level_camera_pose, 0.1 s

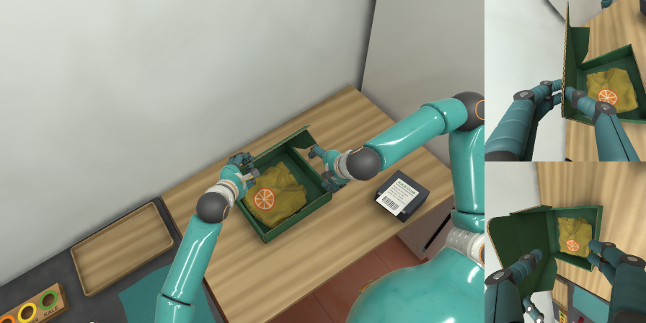R 86 895 543, -31 82 48, 45 57 -69, 69, tips 0 -44 145, 12 43 147, -12 43 147. L -107 856 552, 28 53 80, 38 70 -60, 0, tips 0 6 145, 12 -9 146, -12 -7 146. Base. Camera 1189, -12 83 54, 99 15 0
R521724386469582548545557431069t500500500i500500500m500500500 L473714388528553580538570440000t500500500i500500500m500500500 B500500500

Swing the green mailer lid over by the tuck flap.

Rt500499500 L474716387525547584534577446000t500479487i500518491m500517491
